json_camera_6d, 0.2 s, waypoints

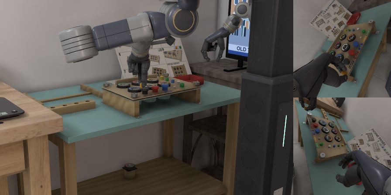R 285 -167 1771, -1 96 27, -97 -7 22, 25, tips 15 27 124, 24 67 125, 6 66 125, -10 40 66, -21 39 59. L -14 -55 1525, -1 96 27, 9 27 -96, 10, tips 16 -33 125, 24 -57 126, 7 -60 125, -10 -43 57, -22 -41 51. Base. Camera 500, 1 -96 -27
{"right": {"position": [0.285, -0.167, 1.771], "rotation": [-0.227, 0.264, -0.937, -0.974, -0.073, 0.216], "gripper": 0.025, "thumb": [0.015, 0.027, 0.124], "index": [0.024, 0.067, 0.125], "middle": [0.006, 0.066, 0.125], "ring": [-0.010, 0.040, 0.066], "little": [-0.021, 0.039, 0.059]}, "left": {"position": [-0.014, -0.055, 1.525], "rotation": [0.996, -0.012, 0.091, 0.091, 0.271, -0.958], "gripper": 0.010, "thumb": [0.016, -0.033, 0.125], "index": [0.024, -0.057, 0.126], "middle": [0.007, -0.060, 0.125], "ring": [-0.010, -0.043, 0.057], "little": [-0.022, -0.041, 0.051]}, "base": [0.000, 0.000, 0.000]}

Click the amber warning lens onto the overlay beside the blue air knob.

{"right": {"position": [0.291, -0.164, 1.777], "rotation": [-0.227, 0.264, -0.937, -0.974, -0.069, 0.216], "gripper": 0.025, "thumb": [0.015, 0.028, 0.124], "index": [0.024, 0.068, 0.125], "middle": [0.006, 0.066, 0.125], "ring": [-0.010, 0.040, 0.066], "little": [-0.021, 0.039, 0.059]}, "left": {"position": [0.024, -0.068, 1.557], "rotation": [1.000, 0.009, 0.001, -0.001, 0.278, -0.961], "gripper": 0.000, "thumb": [0.016, -0.042, 0.122], "index": [0.023, -0.053, 0.124], "middle": [0.006, -0.056, 0.124], "ring": [-0.011, -0.042, 0.057], "little": [-0.021, -0.041, 0.051]}, "base": [0.000, 0.000, 0.000]}
